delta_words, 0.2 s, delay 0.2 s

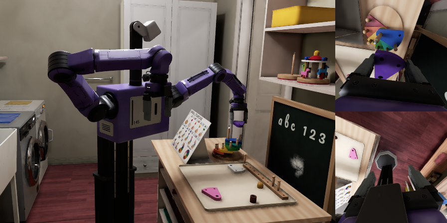R -29 247 1102, 0 100 0, -69 0 -72, 94. L 480 459 1928, 3 98 -17, 98 0 18, 82. Base. Camera 1505, 1 21 98, 100 -3 0

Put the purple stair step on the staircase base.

R right 0 L right 1 up 14 away 51 cw 36 close 10 B500500500
